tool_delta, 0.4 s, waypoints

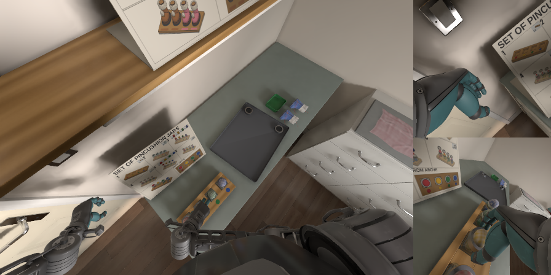R -34 789 -81, 0 100 1, 66 -1 75, 65, tips 15 7 124, 24 87 125, 6 87 125, -10 40 66. L -450 663 -69, -2 100 0, 58 1 -82, 29, tips 15 -25 124, 24 -69 125, 6 -69 126, -10 -40 66. Base. Head -19 69. Camera 871, 0 93 36, 100 0 0

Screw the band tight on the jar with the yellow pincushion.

R502499499500500428501t500500500i500500500m500501500r500500500 L500500500500500500501t500500500i500500501m500500500r500500500 B500500500 E500500
